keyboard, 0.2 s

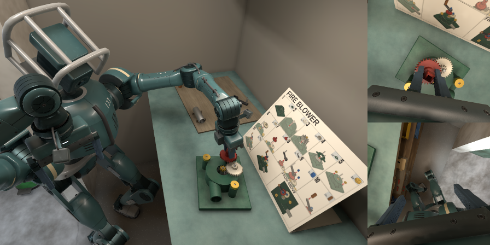R -252 430 319, -1 100 0, -72 0 -69, 110. L 167 603 519, 18 98 5, 34 -1 -94, 23. Base. Camera 733, 0 67 75, 100 -1 0

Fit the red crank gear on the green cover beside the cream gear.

L> f11 x23
